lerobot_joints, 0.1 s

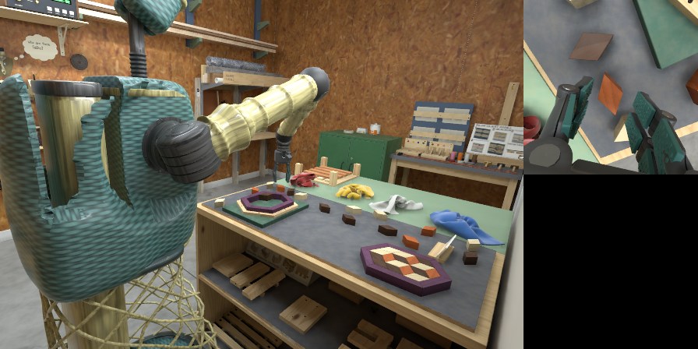R joints 113 3 47 79 -54 -60 6, 813 113 83, -1 -1 -100, -77 64 0, 54. Torso joints 595. Base. Camera -303 -841 508, 69 68 -27, 71 -70 4
{"j1.pos": 113.3, "j2.pos": 2.7, "j3.pos": 47.4, "j4.pos": 78.8, "j5.pos": -53.5, "j6.pos": -59.7, "j7.pos": 5.9, "grip.pos": 48, "t1.pos": 594.7, "forward.pos": 0.0, "left.pos": 0.0, "turn_left.pos": 0.0}

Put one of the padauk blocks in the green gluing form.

{"j1.pos": 113.3, "j2.pos": 2.6, "j3.pos": 47.3, "j4.pos": 78.9, "j5.pos": -53.8, "j6.pos": -59.2, "j7.pos": 6.0, "grip.pos": 48, "t1.pos": 594.8, "forward.pos": 0.1, "left.pos": 0.0, "turn_left.pos": 0.0}
